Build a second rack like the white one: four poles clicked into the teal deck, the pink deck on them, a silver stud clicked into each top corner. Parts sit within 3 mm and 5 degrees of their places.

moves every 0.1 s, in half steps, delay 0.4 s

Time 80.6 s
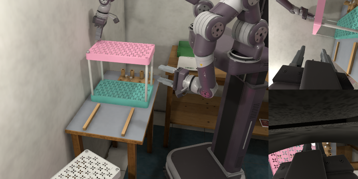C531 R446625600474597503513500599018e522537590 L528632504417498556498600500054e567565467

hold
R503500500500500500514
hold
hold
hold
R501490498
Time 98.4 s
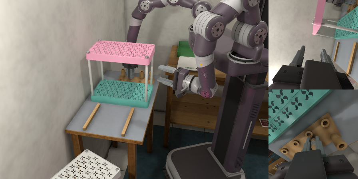C531 R493696613500600500423500563018e519574605 L528632504417498556498600500054e567565467

R535400516501508498500
R537400517501508498500
R535398516498510499500
R535398516498510499500
R535400516500510497500
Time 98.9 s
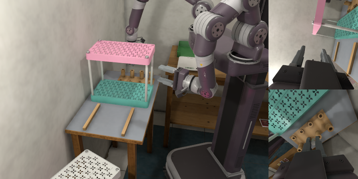C531 R497671615499600500425500566017e525550605 L528632504417498556498600500054e567565467

R537398517500510497500
R536398515501510498500
R538400509500510500500
R539408484498504499500
R539422457500494497500
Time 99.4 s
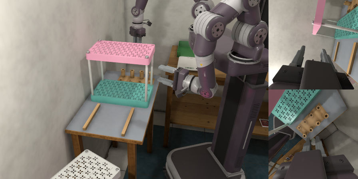C531 R506645620499600500431500572017e540528604 L528632504417498556498600500054e567565467

R536450427500484497500
R530478405498474499500
R525494396498468499500
R523498398498466499500
R523502402497464500500
